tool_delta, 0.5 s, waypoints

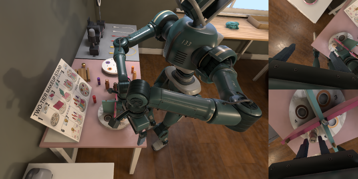R -9 727 483, -1 100 0, 24 0 97, 31. L 36 512 262, 0 100 0, -45 0 89, 110. Base. Camera 836, 6 74 67, 100 -8 0

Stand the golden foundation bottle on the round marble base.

R502514392500495487513 L500500500 B500500500
